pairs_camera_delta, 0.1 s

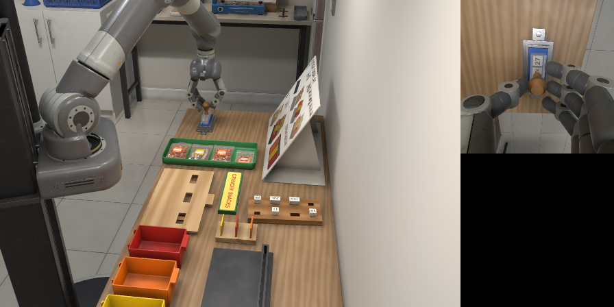R -88 -186 1739, -2 86 51, -99 -8 10, 26, tips 0 -26 175, 30 19 177, 0 23 178, -30 19 177. Camera 1603, 0 -86 -51

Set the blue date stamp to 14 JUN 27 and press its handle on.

position x=+0 y=+4 z=+3 grip=-15 thumb thumb_x=+0 thumb_y=+3 thumb_z=+0 index index_x=+0 index_y=+0 index_z=+0 middle middle_x=+0 middle_y=-6 middle_z=-2 ring ring_x=+0 ring_y=+1 ring_z=+0
